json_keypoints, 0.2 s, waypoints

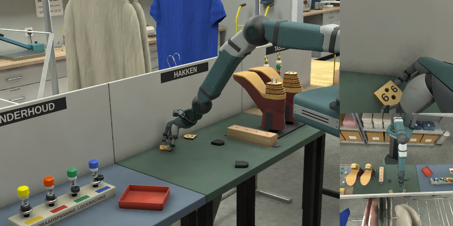R 667 376 815, 0 43 -91, 100 -1 0, 30, tips 15 15 124, 15 76 125, 7 43 69. Base. Camera -924 1005 1440, 89 -36 -28, -39 -92 -4
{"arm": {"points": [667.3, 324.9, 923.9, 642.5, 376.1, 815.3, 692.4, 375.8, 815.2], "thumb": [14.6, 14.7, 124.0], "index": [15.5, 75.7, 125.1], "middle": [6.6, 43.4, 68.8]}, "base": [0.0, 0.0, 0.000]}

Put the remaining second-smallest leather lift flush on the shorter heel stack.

{"arm": {"points": [666.8, 324.4, 927.3, 643.2, 376.5, 819.1, 692.0, 376.0, 819.1], "thumb": [14.7, 14.2, 124.0], "index": [15.5, 76.3, 125.1], "middle": [6.5, 43.4, 69.3]}}
